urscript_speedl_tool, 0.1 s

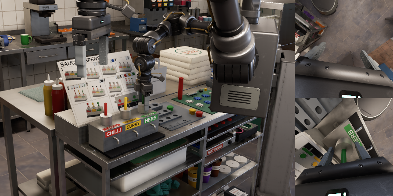R 2 608 1557, 0 100 0, 35 0 -93, 66. L -123 223 825, 0 100 0, -30 0 -95, 110. Base. Camera 746, 1 34 94, 100 -3 0

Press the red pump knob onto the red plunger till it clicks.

speedl(in_tool([0.001, 0.000, -0.079, 0.00, 0.00, 0.00]), a=5) # right
rq_move(102) # right
speedl(in_tool([0.000, 0.000, 0.000, 0.00, 0.00, 0.00]), a=5) # left
rq_move(0) # left
set_base([0.000, 0.000, 0.00])
